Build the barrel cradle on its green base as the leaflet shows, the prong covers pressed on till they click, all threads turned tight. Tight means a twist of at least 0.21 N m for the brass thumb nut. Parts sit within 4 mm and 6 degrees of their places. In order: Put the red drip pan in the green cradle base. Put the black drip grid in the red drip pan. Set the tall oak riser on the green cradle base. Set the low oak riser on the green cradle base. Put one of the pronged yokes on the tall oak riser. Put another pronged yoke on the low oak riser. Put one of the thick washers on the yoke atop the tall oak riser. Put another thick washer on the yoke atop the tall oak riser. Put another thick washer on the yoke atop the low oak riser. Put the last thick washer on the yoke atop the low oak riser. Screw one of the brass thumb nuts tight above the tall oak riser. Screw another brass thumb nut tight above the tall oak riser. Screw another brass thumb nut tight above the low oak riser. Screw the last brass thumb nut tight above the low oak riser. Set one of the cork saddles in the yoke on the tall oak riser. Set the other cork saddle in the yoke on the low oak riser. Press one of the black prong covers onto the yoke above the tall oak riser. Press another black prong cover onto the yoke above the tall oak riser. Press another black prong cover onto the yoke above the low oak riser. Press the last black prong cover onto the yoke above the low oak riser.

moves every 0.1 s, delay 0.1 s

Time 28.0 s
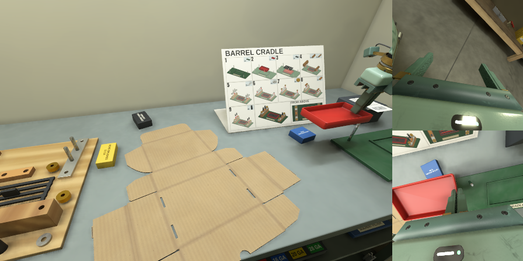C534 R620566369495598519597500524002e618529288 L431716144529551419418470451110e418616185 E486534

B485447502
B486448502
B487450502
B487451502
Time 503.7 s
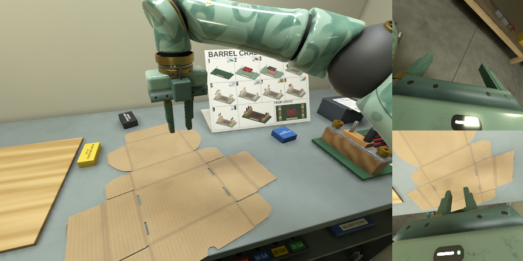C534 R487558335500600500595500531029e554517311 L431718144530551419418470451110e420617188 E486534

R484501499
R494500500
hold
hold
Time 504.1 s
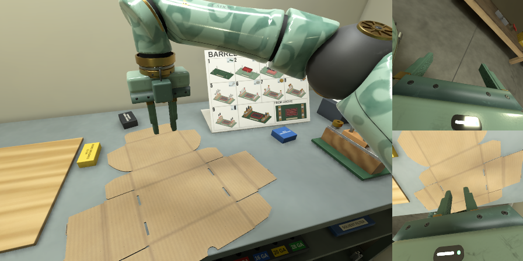C534 R483559334500600500595501531029e550517311 L430718144529551419418470451110e420617188 E486534

hold
B500503505
B500512516
B499524531
B499535545
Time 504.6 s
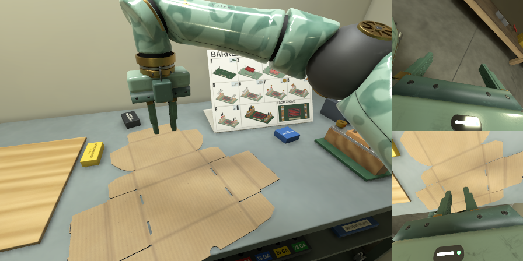C534 R482559334499600500595501531029e546517311 L430717144529551419419469451110e418617186 E486534

B498543557
B497550566
B497553570
B497555572
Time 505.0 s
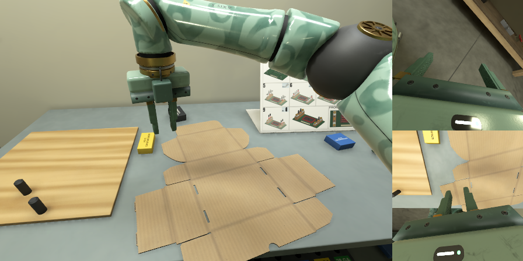C534 R482559334499600500595501531029e544517311 L430717144529551419418469451110e417617184 E486534

B497552569
B497547562
B498539552
B499529539
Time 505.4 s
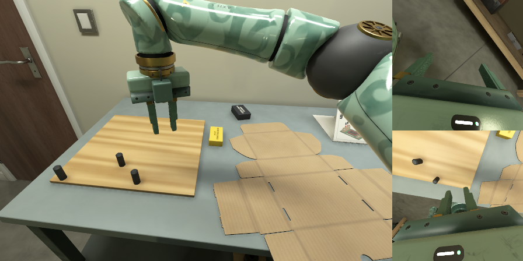C534 R483559334500600500595500531029e547517311 L431718144530551419418470451110e419617186 E486534

B499518524
hold
hold
hold
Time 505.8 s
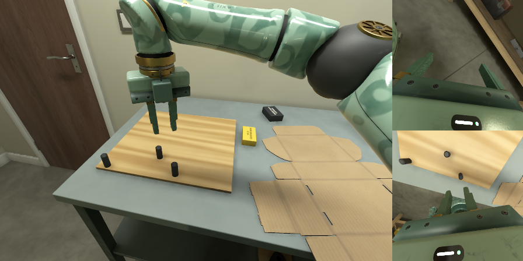C534 R483559334500600500595500531029e551517311 L431718145530551419418470451110e421617188 E486534

hold
hold
hold
hold
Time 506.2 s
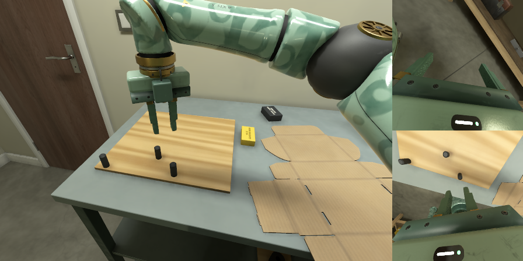C534 R483559334499600500595501531029e550517311 L431718144530551419418470451110e420617188 E486534

R501501500
R502505500
R503519500
R502534500
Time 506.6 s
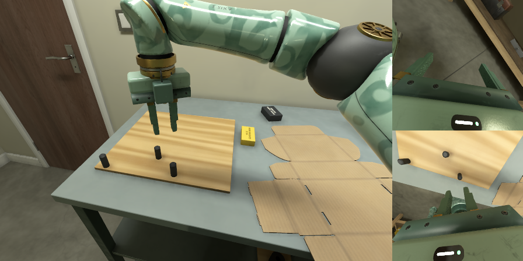C534 R483561335499600500595501531029e551519312 L431718144530551419418470451110e420617188 E486534

R501545500
R500547500
R501537499
R501523499
